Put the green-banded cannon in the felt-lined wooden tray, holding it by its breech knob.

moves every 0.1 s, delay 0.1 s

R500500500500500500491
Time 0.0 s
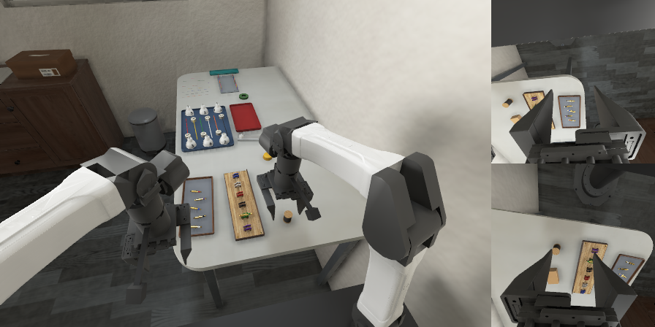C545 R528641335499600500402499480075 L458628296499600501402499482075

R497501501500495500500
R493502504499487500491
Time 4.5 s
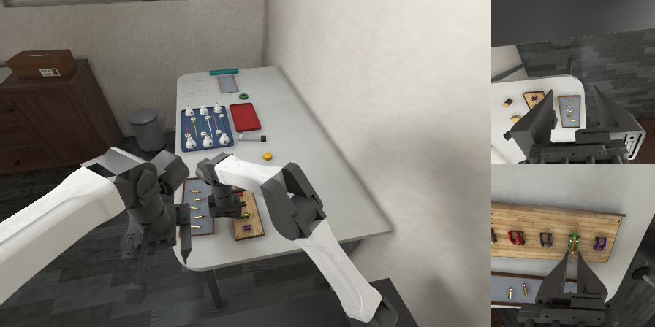C545 R493677355500600499515499401015 L458628296499600501402499482075

R497503500500499500497
hold
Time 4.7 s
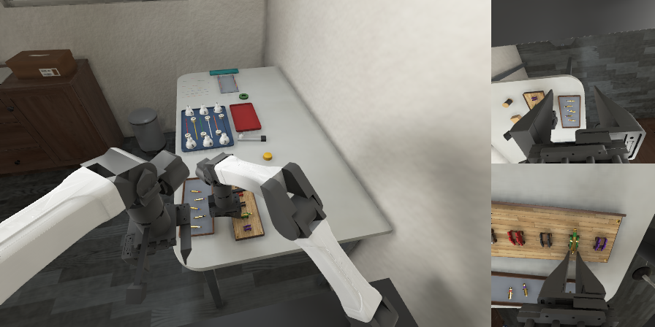C545 R494677355500600499515499401009 L458628296499600501402499482075

R496503500500499501497
hold
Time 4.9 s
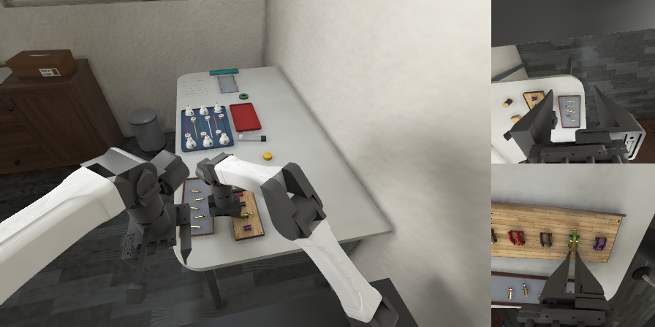C545 R494676355500600499515499401004 L458628296499600501402499482075

R497503500500499501497
hold
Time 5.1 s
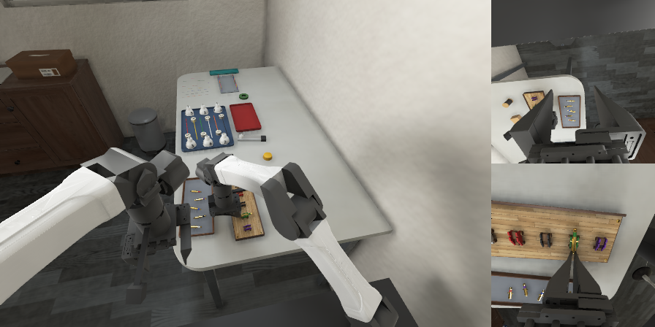C545 R494676355500600499515499401003 L458628296499600501402499482075

hold
R495490501501499501505
R494478502502499502500
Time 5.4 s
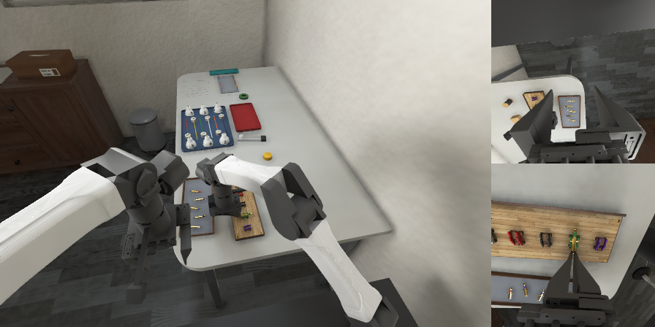C545 R493676355500600499515499401003 L458628296499600501402499482075

R493470502503498503500
R492464502503497504500
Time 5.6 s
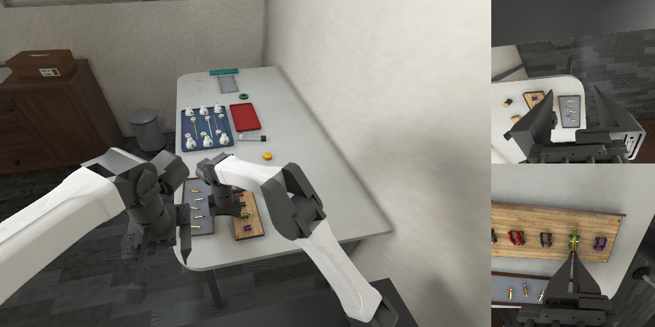C545 R494676355500600499515499401004 L458628296499600501402499482075

R487464503503491505500
R480467504503483507500
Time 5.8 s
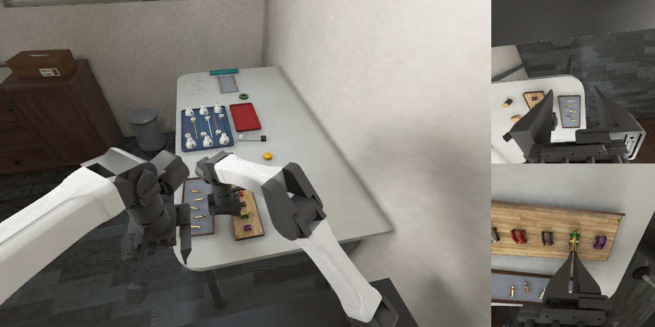C545 R493675355500600499515499401004 L458628296499600501402499482075

R464473510504470510500
R450482515506457513500
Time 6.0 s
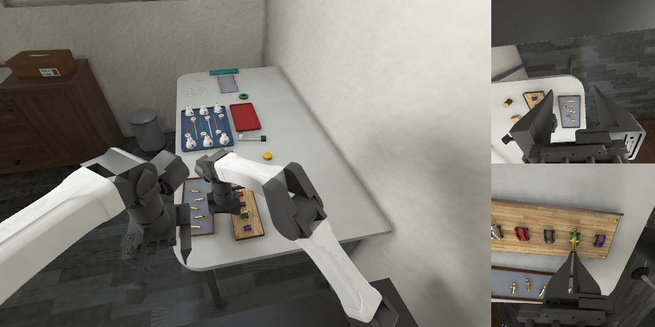C545 R493672356499600499518499402004 L458628296499600501402499482075

R437490517509447516500
R431503516510441516500
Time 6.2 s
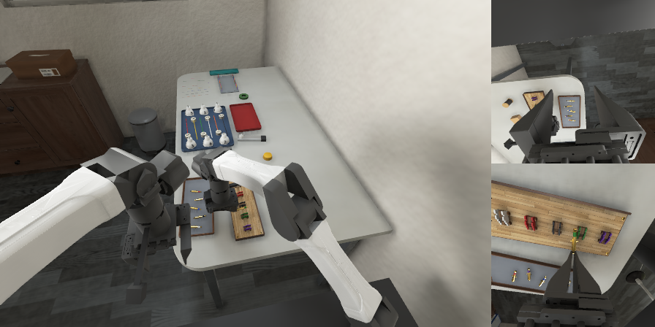C545 R488669358495600501530503405004 L458628296499600501402499482075

R433519513510441514500
R436528510510443512500
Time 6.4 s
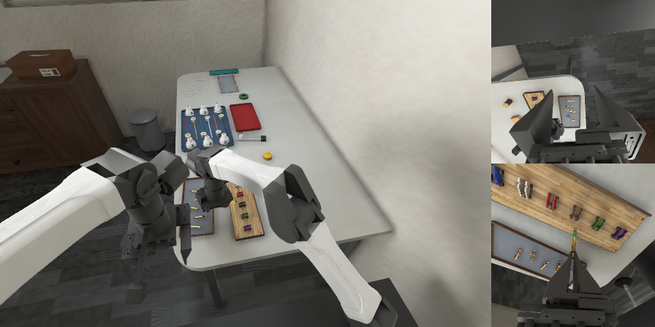C545 R481667360488599504551509414004 L458628296499600501402499482075

R443533508509450511500
R452533505509457509500
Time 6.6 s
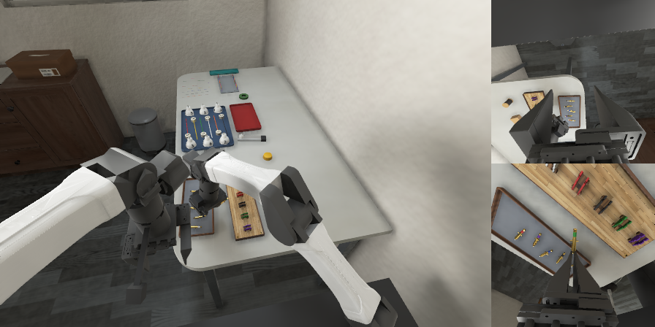C545 R473669361482598504569516429004 L458628296499600501402499482075

R461527503507466508500
R471522500506474506500
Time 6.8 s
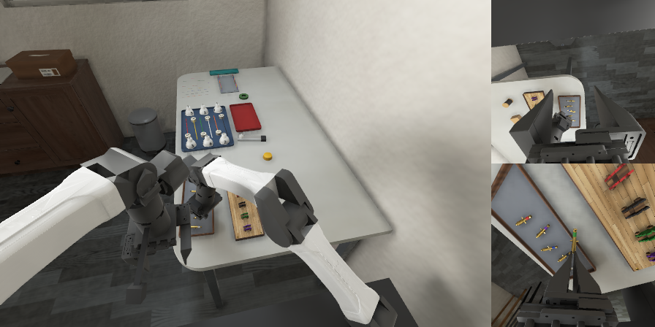C545 R467673362478597503581520445004 L458628296499600501402499482075

R480519498503482504500
R488519496
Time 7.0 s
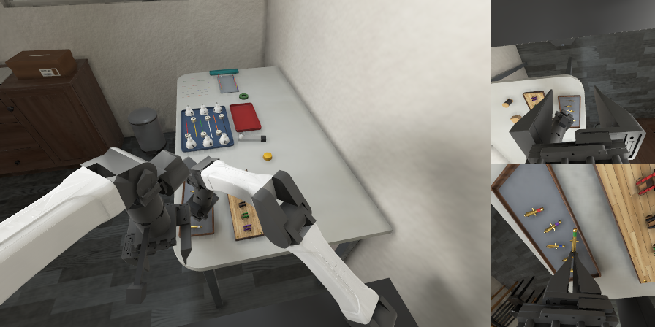C545 R463674363474596504586526456004 L458628296499600501402499482075

hold
hold
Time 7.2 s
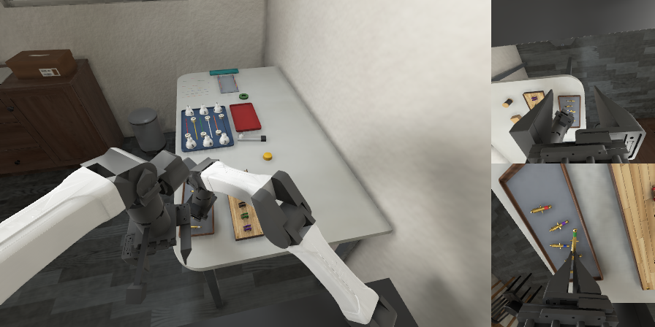C545 R461674364472596505588528462004 L458628296499600501402499482075

R498523495498498499500
R501528496498500498500
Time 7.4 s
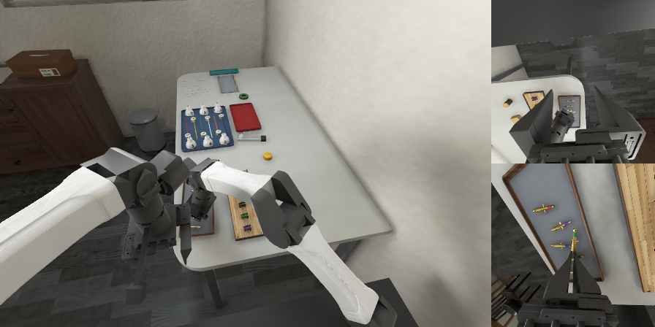C545 R461674364471596505589529464004 L458628296499600501402499482075

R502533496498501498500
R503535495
